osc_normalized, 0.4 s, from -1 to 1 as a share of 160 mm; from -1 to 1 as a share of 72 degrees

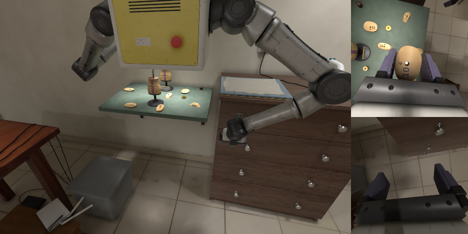R 87 -292 782, 58 0 -82, 0 -100 0, 94. L 345 197 1132, 0 -65 -76, -100 0 0, 52. Base. Camera -644 -200 1340, 83 22 -51, 24 -97 -3

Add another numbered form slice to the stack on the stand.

[0.000, 0.000, 0.000, 0.000, 0.000, 0.000, -1.00, -0.001, -0.001, -0.089, 0.000, 0.000, 0.000, 0.01, 0.000, 0.000, 0.000]
